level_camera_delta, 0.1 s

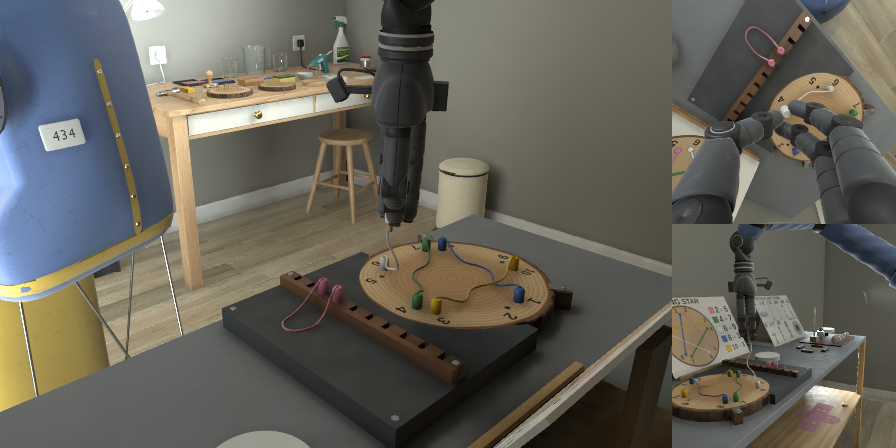R 72 253 673, -1 100 5, 18 -5 98, 0, tips 0 -12 175, 15 14 178, -15 -2 174. Camera 397, 0 38 93, 100 1 0

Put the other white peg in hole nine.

R545481534501467501500t500521488i500479490m500489494
